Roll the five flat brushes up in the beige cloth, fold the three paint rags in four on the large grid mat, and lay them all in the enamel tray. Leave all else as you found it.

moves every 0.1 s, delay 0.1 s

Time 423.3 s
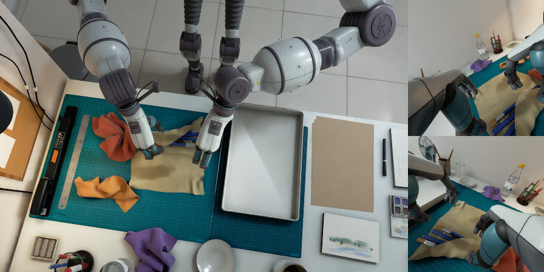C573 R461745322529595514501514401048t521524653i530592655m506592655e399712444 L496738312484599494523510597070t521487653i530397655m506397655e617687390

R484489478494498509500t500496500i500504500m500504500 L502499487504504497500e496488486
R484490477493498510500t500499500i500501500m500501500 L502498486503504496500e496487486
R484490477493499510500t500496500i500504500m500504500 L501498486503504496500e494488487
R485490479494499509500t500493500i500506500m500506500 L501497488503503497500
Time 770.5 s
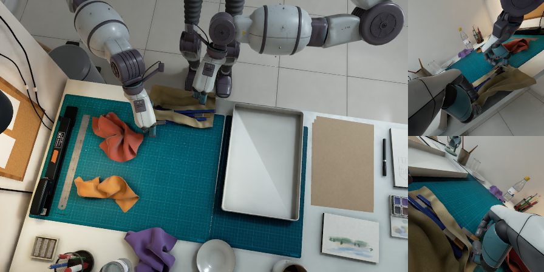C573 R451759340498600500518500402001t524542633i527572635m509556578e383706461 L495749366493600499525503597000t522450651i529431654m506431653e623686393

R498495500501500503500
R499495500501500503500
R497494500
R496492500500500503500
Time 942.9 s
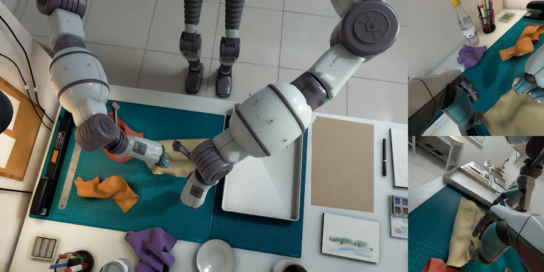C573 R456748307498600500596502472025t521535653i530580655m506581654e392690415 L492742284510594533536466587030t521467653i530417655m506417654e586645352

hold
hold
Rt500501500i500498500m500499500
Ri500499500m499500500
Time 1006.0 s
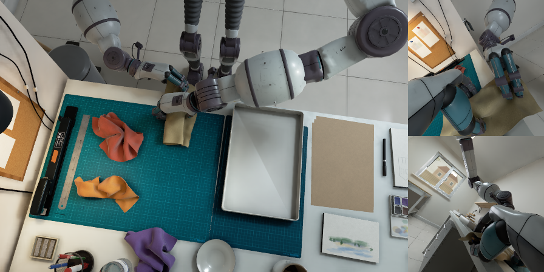C573 R479759376568566469560425472015t522541653i530575654m506578654e378703489 L473754348498600500600502492068t521486653i530398654m506397654e605661364

R500496500503500502500
R501496500503500502500
R501494499503499502500
R500495499503498503500
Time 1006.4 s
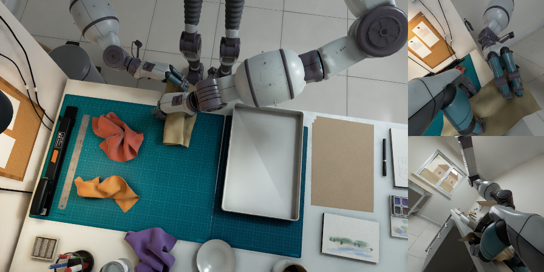C573 R479758376566569471562428470014t522541653i530575654m506578654e375701488 L473754348498600500600502492068t521486653i530398654m506397654e605661364

R500494498503498504500
R500494499504498503500
R500494499504498503500
R500495499504498503500
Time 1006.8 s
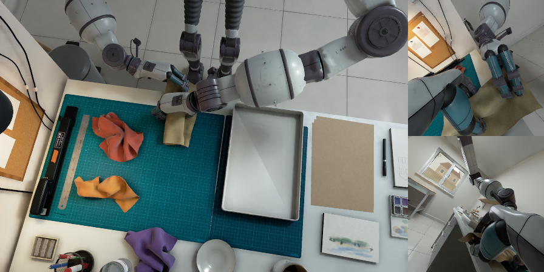C573 R479756375564573476566432468014t522541653i530575654m506577654e370697483 L473754348498600500600502492068t521486653i530398654m506397654e605661364

R500494498504498504500
R500493498504498504500
R501493498504498504500e487484482
R500494499504498504500e488484482
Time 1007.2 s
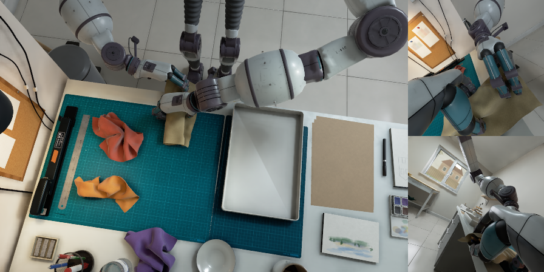C573 R479754375561577482570437467014t522541653i530575654m506577654e365692477 L474754348498600500600502492068t521486653i530398654m506397654e605661364

R500493498504498504500e490485483
R500494499504498503500e491487485
R500496499503499502500e494492490
Re498497496
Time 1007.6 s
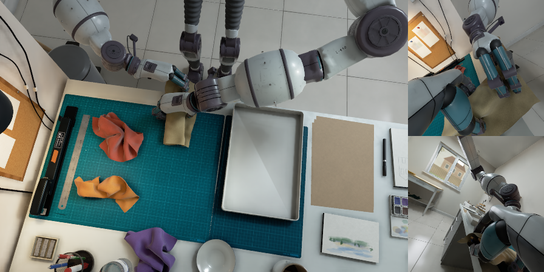C573 R479752375557581488574443465014t522541653i530575654m506577654e361686470 L474754348498600500600502492068t521486653i530398654m506397654e605660364

hold
hold
hold
hold
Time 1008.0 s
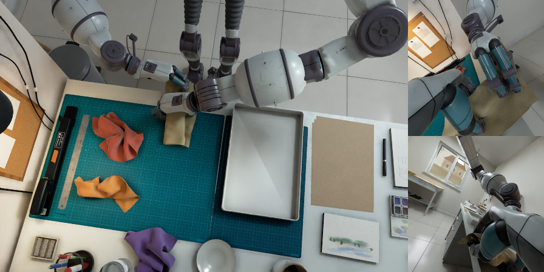C573 R479751375556582490575445465014t522541653i530575654m506577654e361685469 L473754348498600500600502492068t521486653i530398654m506397654e605660364

hold
hold
R500497499501498502500
R499494498503497504500
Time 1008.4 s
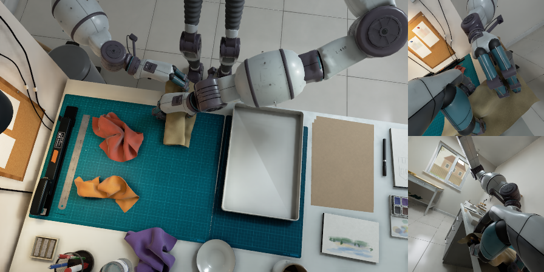C573 R479751375556582490575444465014t522541653i530575654m506577654e361685469 L473754348498600500600502492068t521486653i530398654m506397654e605660364

R499492497505497504500 L500500499500501500500
R499493498505497504500
R500493498505497505500 L500500500
R499492497505497505500 L500499501500501499500
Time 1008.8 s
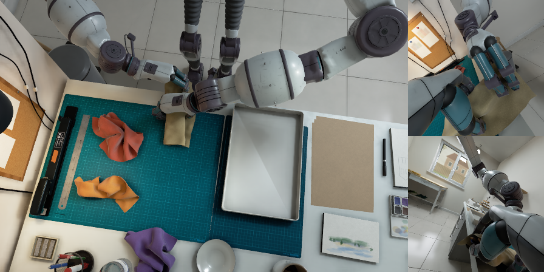C573 R478749374552586496580451465014t522541653i530575654m506577654e358681463 L474754348498600500600502491068t521486653i530398654m506397654e605660364

R499493497504497504500 L500499500
R499494498504497503500
R499494498504497502500 L499500499
R499493497503497503500 L499499499500500499500t500501500i500499500
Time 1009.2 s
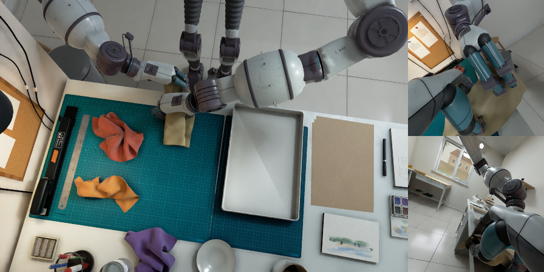C573 R478747374546589504584458466014t522541653i530575654m506577654e357677457 L474754348499600500600501490068t521486653i530398654m506397654e604660364

R499494497503498503500 L499499499
R500494497503498503500
R499495498504497502500 L499500499500500499500
R499494498504497502500 L499499499
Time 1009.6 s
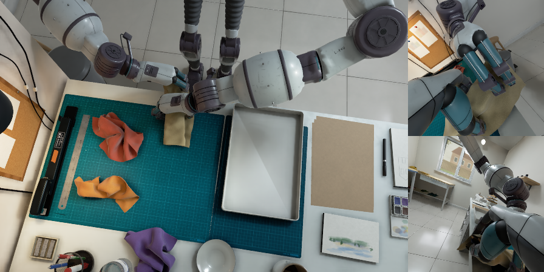C573 R477744373542590509587463467014t522541653i530575654m506577654e357675452 L473754348500600500600500490069t521487653i530397654m506397654e603660363

L499499499
R500498499
hold
hold
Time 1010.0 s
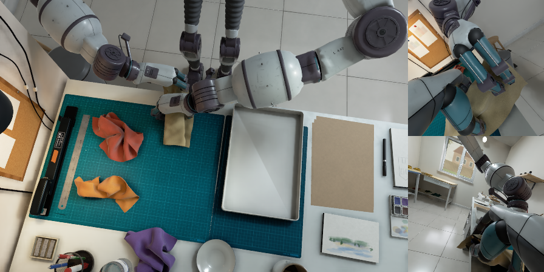C573 R477743372541590513588465468014t522541653i530575654m506577654e357674450 L473753348501600500600499490069t521487653i530397654m506397654e603660363

hold
hold
hold
L500500500501500500500t500499500i500501500
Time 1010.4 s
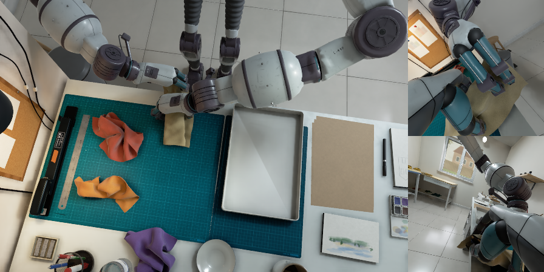C573 R477743372541590513588465468014t522541653i530575654m506577654e357674450 L473753348501600500600499490069t521487653i530397654m506397654e603660363

L500500500503500500500t500497500i500502500m500501500
L500500499503500500500t500498500
L500500499503500500500t500495500i500505500m500505500
L500500499503500500500t500495500i500505500
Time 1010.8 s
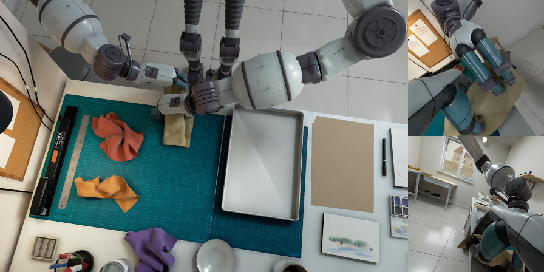C573 R477743372541590513588465468014t522541653i530575654m506577654e357674450 L473753348501600503600500490066t521485653i530398654m506398654e602660363

L500500499503500500500i500505500m500505500e497498498
L500500499503500499500t500496500i500505500m500505500
L500500499503500499500t500496500i500505500m500505500
Li500504500m500505500
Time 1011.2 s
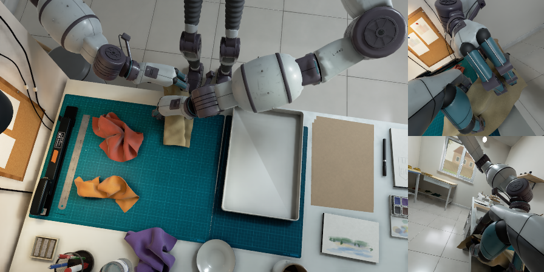C573 R477742372541590513588465468014t522541653i530575654m506577654e357674450 L473753347501600507600499490056t521480653i530404654m506404654e601659362

L500500500502500500500t500496500i500505500m500505500
L500500500502500500500m500504500
L500500500502500500500t500496500i500504500m500504500
Lt500496500i500503500m500503500
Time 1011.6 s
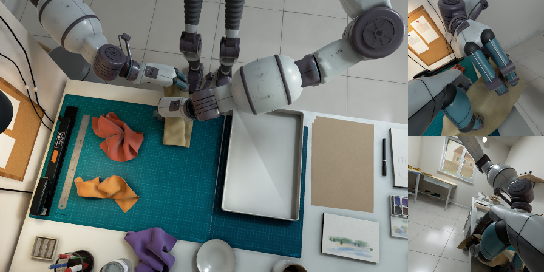C573 R477743372541590513588465468014t522541653i530575654m506577654e357674450 L473753347502599510600499490045t521476653i529410654m506410654e601660362

L500500499501500500500t500496500i500504500m500504500
L500500499502500500500t500496500i500504500m500504500
Lt500496500i500504500m500504500
L499500500502500499500t500496500i500504500m500503500
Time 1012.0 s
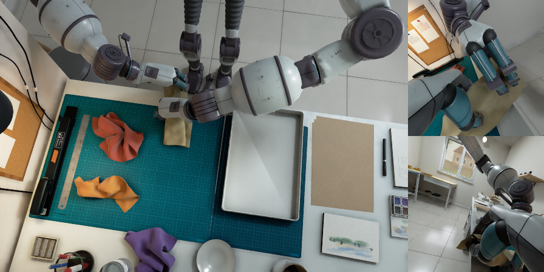C573 R477743372541590513588465468014t522541653i530575654m506577654e357674450 L473753347502599512600500490038t522472653i529414654m506414654e600660362

Lt500496500i500504500m500504500
L499500500502500500500t500495500i500504500
Lt500495500i500504500m500504500
Lt500495500
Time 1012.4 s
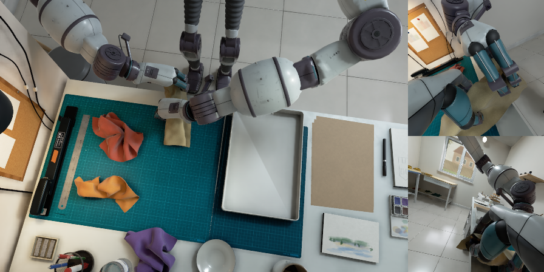C573 R477743372541590513588465468014t522541653i530575654m506577654e357674450 L473753347502599514600499490028t522468653i529419655m506419654e600661362

L501500499501500500500t500498500i500501500m500501500
Lt500497499i500502500m500501500
hold
hold
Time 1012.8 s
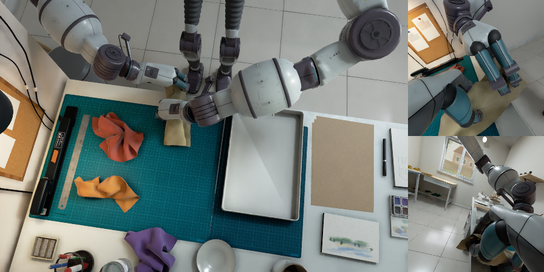C573 R477743372541590513588465468014t522541653i530575654m506577654e357674450 L473753347502599516600500490023t522464653i529421655m506421654e600661362

hold
hold
L500500500501500499500
hold
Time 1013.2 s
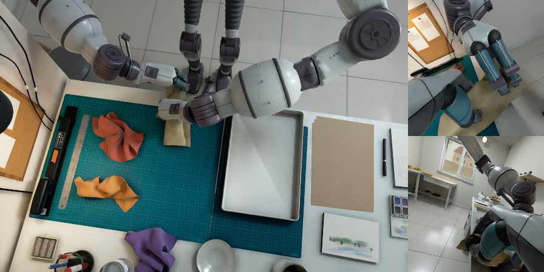C573 R477743372541590513588465468014t522541653i530575654m506577654e357674450 L473753347502599516600500490021t522463653i529422655m506422654e599661362

hold
hold
hold
hold
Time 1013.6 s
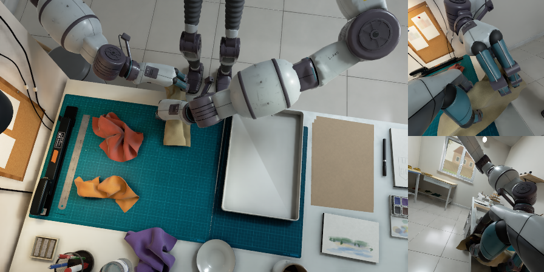C573 R477743372541590513588465468014t522541653i530575654m506577654e357674450 L473753347503599517600499490021t522463653i529422655m506422654e599661362

hold
hold
hold
hold
